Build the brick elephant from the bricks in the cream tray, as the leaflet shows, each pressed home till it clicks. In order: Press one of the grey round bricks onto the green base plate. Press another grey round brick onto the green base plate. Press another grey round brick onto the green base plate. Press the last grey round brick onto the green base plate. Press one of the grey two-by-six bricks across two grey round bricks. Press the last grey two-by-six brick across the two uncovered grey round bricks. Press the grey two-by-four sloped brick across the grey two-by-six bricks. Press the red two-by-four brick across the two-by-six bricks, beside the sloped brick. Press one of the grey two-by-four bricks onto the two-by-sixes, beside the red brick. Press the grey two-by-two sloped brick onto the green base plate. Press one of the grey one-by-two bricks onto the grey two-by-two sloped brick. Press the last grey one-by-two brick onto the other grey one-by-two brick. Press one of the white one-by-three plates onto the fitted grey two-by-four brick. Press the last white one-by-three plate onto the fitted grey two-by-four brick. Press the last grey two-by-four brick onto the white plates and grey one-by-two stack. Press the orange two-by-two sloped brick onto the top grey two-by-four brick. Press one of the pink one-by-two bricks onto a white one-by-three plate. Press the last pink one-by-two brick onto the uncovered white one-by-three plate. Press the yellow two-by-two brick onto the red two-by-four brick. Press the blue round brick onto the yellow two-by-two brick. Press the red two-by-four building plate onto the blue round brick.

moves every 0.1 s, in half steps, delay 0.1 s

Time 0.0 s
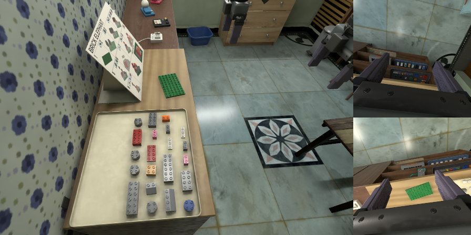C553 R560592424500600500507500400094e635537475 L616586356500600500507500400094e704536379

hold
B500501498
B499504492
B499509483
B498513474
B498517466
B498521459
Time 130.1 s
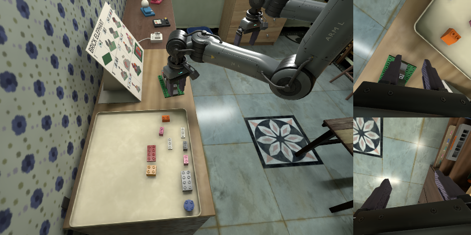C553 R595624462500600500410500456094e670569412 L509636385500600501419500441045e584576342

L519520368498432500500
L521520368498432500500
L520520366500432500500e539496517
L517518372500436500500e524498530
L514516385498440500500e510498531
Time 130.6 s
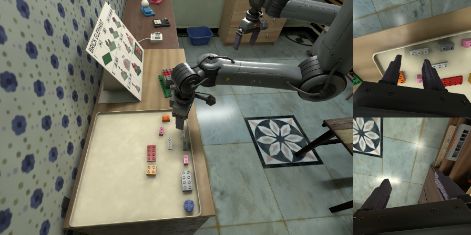C553 R595624462500600500410500456094e670569412 L514641348500600501471501404045e599575340

L513514409498454500500
L508510445498472500500
L502506476500486500500
L499502492
hold
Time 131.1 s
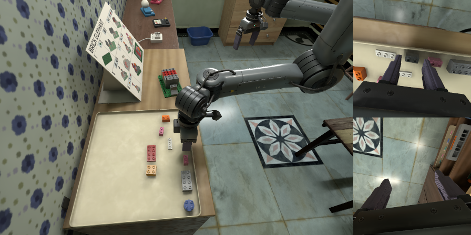C553 R594624462500600500410500456094e670569412 L516644331500600501502501400045e600575347

hold
hold
hold
hold
Le490502501
L500502500
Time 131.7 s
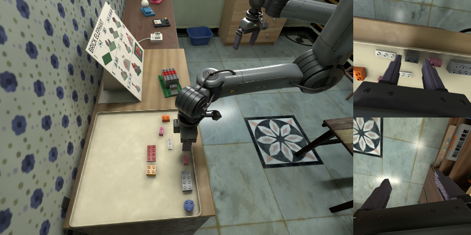C553 R595624462500600500410500456094e670569412 L517644331500600500502500400045e600575347

L498510502e485498515
L500518500e484498523
L500526502e486496531
L500526500e490496527
L502520500e493496519
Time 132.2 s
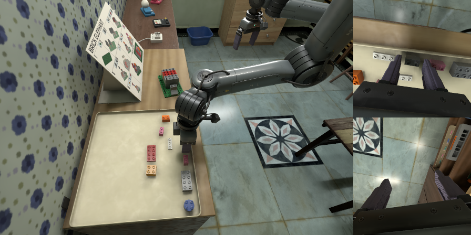C553 R594624462500600500410500456094e670569412 L516648331500600501502501400045e596575352

L500510500498498500500e497498508
L500504500
L500500502500500500500
hold
L500500500
L500500500500500500460
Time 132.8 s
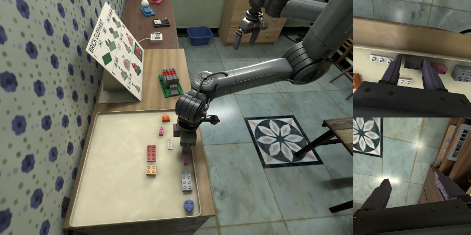C553 R594624462500600500410500456094e670569412 L517650331500600500502500400045e596574355

L500500500500500500460
L500500500500500500460
hold
hold
L500500500500500500468
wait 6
L498484500
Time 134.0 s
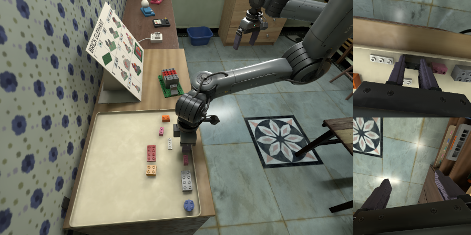C553 R594624462500600500410500456094e670569412 L517650331500600500502500400030e596574355

L498468504500502500500
L495458520500512500500
L493456545500524500500
L488464579500540500500
L486476607502554500500
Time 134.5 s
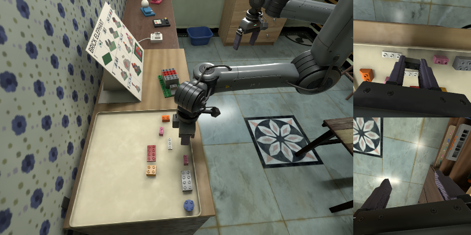C553 R595624462500600500410500456094e670569412 L515642336499600499493499400030e598575344

L483480624502562498500
L481480626502564500500
L479480626502566500500
L479480630502566500500
L479478628500564500500
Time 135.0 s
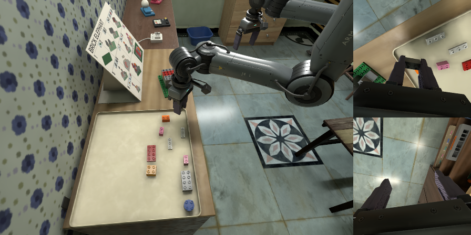C553 R594624461500600500410500456094e670569412 L511636368500600500440500420030e589576336

L479478626500564500500
L480488618502560500500
L483496601502552500500
L489502569502536500500
L492502535502518502500
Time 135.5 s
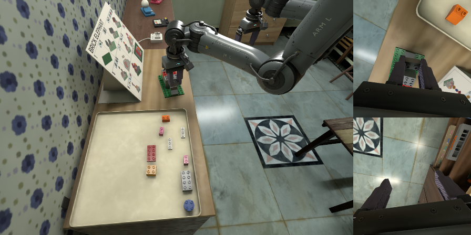C553 R594624462500600500410500456094e671569412 L506632400500600499406500465030e575575347

L499502514
hold
L500500500500500500500
hold
hold
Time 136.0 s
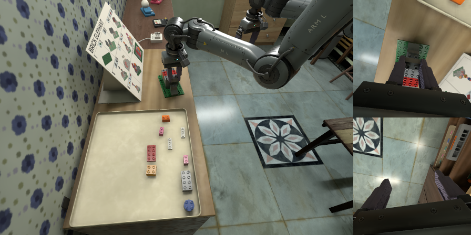C553 R595624462500600500410500456094e670569412 L506633405500600500404500473030e574574350

hold
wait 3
L498508500
L498516502
L500524502
L500530500500502500500
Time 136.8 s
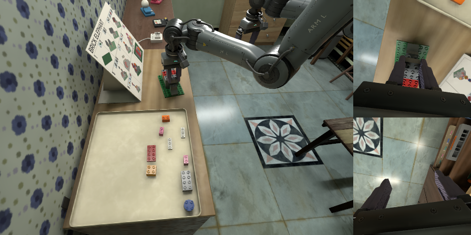C553 R594624462500600500410500456094e670569412 L505634405500600500404500473030e575574351

L500522498
L500512500
L500506500
L500506500
hold
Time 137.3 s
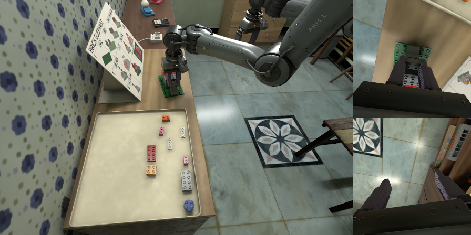C553 R594624462500600500410500456094e670569412 L505639405500600500403500474030e576574353

hold
hold
L500506500
L502512500
hold
L502510498
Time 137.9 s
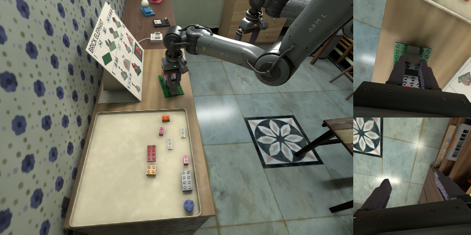C553 R594624462500600500410500456094e670569412 L505640405500600500403500474030e576574353

L502508498
L500504500
L500502500
hold
hold
L500502500500500500511
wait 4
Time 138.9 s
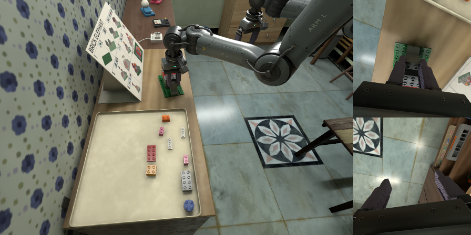C553 R594624462500600500410500456094e670569412 L505640405500600500403500474041e576574353

hold
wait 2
L500486498500498500512
L502472494500496500500
L502468476500486500500
L509472455500472500500
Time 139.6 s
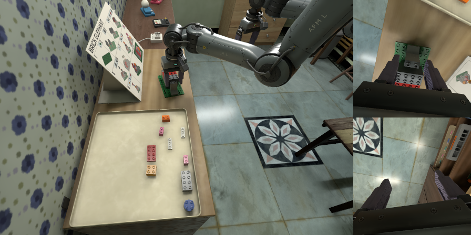C553 R594624462500600500410500456094e670569412 L505637405500600500404500473053e576574352

L513486433500456500500
L514502415500444500500e523506458
L515514405500438498500e532504466
L515520405500436500500e540502475
L517522403500436500500
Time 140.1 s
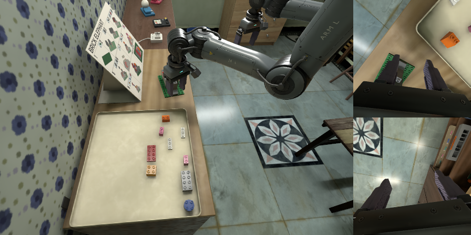C553 R594624462500600500410500456094e670569412 L508635385500600500424500435053e582576341

L517524403500438500500
L515524403498438500500
L515524405498438498500
L514520413500442500500
L511518425500450500500
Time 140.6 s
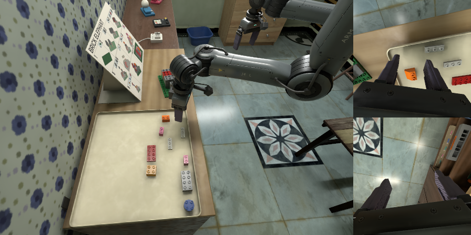C553 R595624462500600500410500456094e670569412 L513641359500600500475500403053e594576341

L509512451498468500500
L504506476498484500500
L501502492
hold
hold
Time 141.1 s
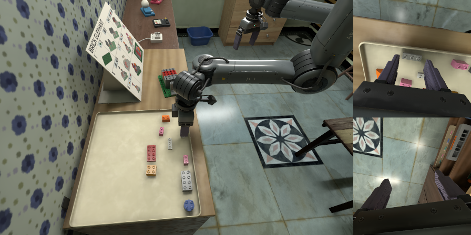C553 R594624462500600500410500456094e670569412 L515644347500600500502500400053e597575346

hold
hold
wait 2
L498508498
L498516498
L500524502
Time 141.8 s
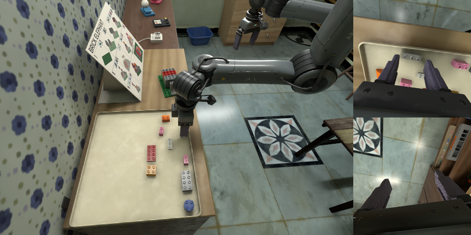C553 R594624462500600500410500456094e670569412 L515644346500600500502500400053e597575347

L502528502
L500520502
L500510500
L500506498
hold
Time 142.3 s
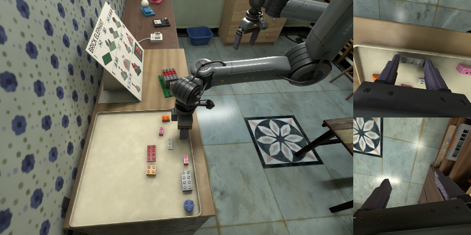C553 R594624462500600500410500456094e670569412 L515650347500600500502500400053e596574354

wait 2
L500500500500500500460
L500500500500500500460
L500500500500500500460
hold
L500500500500500500460
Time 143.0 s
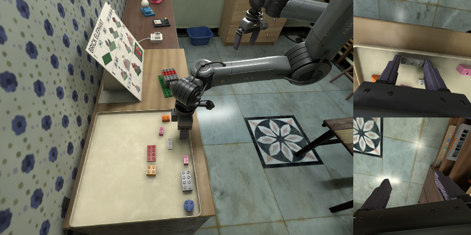C553 R594624462500600500410500456094e670569412 L515650347500600500502500400044e596574354

L500500500500500500490
L500500500500500500490
L500500500500500500490
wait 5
L500484500
L500470502
L495460510500498500500
L492454527
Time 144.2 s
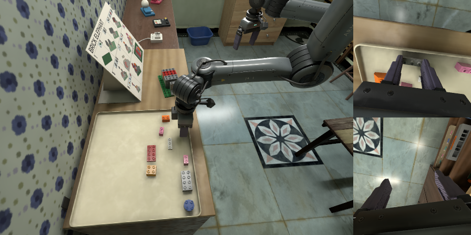C553 R594624462500600500410500456094e670569412 L515647347500600500502500400040e597575351

L484460557500496498500
L476470586500492498500
L472470606502488500500
L470470614502488500500e434498501
L468470617502488500500e431494519
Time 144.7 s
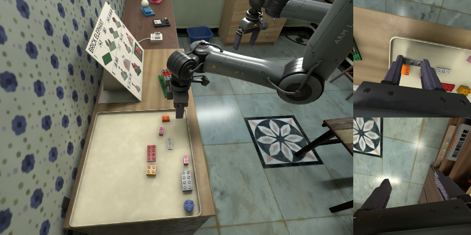C553 R594624462500600500410500456094e670569412 L509636368500600500509500400040e581575338

L468474617502490500500
L466484619502490500500
L468494617500488500500
L472502608500488500500
L477504592502492500500
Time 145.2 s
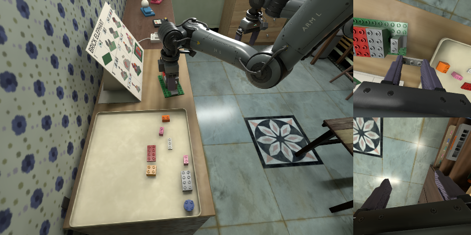C553 R594624462500600500410500456094e671569412 L501632397500600500519500402040e567573352

L486504559502496502500
L492502531500498502500
hold
L498500502
hold
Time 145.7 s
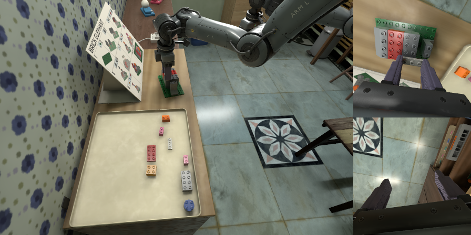C553 R594624462500600500410500456094e670569412 L497632411500600500523500403040e565568367

hold
hold
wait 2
L500504500500494500500
L500508500500492500500
L502508502500494500500
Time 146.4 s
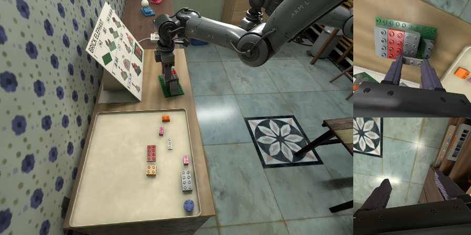C553 R594624462500600500410500456094e670569412 L497633411500600500526500403040e565568367

L500506500
L500506500
L498506500
L500504500
hold
hold
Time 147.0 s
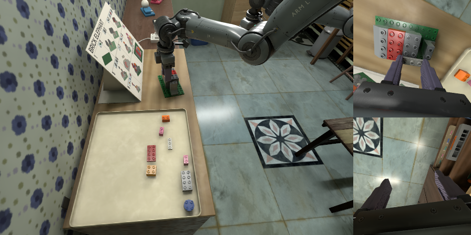C553 R594624462500600500410500456094e670569412 L497634411500600500527500404040e566568369

L502508500
L502512500
L502512500
hold
L502508498
L502504498
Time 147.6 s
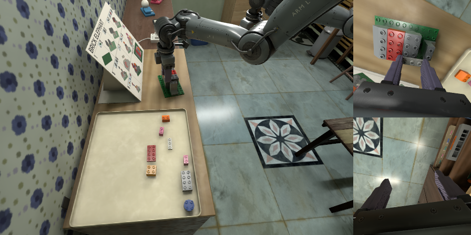C553 R594624462500600500410500456094e670569412 L497635411500600500528500404040e566568369

L502502500
hold
L502500500
hold
hold
hold
L500500500500500500513
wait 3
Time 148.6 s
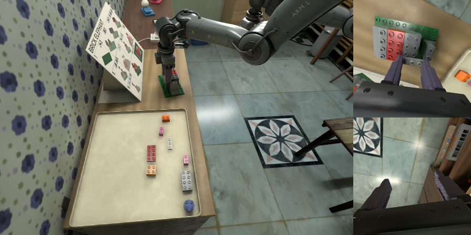C553 R594624462500600500410500456094e670569412 L498635411500600500528500404040e566568369

hold
hold
hold
hold
L499488492
L500478478500502500500
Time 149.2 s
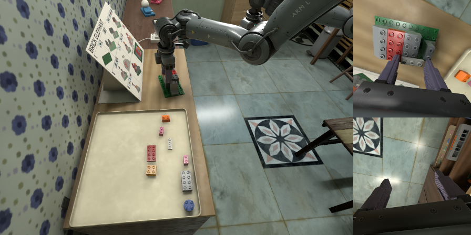C553 R594624462500600500410500456094e670569412 L498635411500600500528500404053e566568369

L502484448500504500500
L506494419500506500500
L506504395500508498500
L506512385500510498500
L505518381500510500500
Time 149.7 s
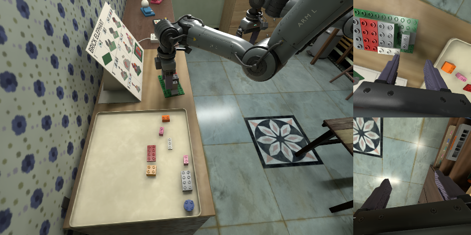C553 R595624462500600500410500456094e670569412 L499632395500600500523500403053e568572353

L509524381500510500500
L509526381500508500500
L507524381498508500500
L505524381498510500500
L507524381500510500500
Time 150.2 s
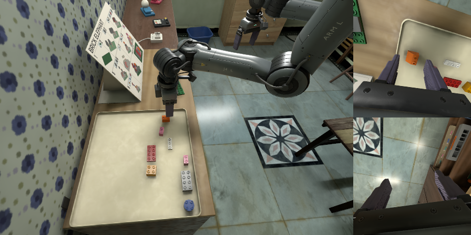C553 R595624462500600500410500456094e670569412 L500638362500600500514500401053e581576343

L508522393500508500500
L505520409498506500500
L502512442498504500500
L502506470
L501504488
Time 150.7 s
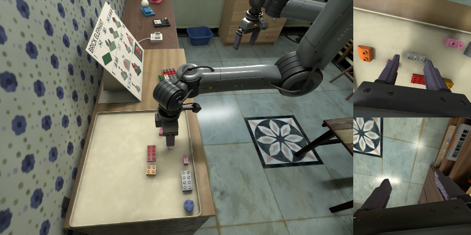C553 R594624462500600500410500456094e670569412 L502643336500600500507500400053e586576345

hold
hold
hold
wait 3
L500506502
L498514502500502500500
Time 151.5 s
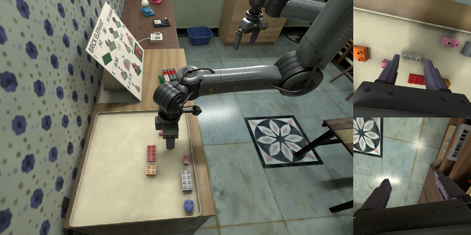C553 R594624462500600500410500456094e670569412 L502644334500600500507500400053e586576345

L498524502
L500528500e490496531
L502522500e492498525
L500512502
hold
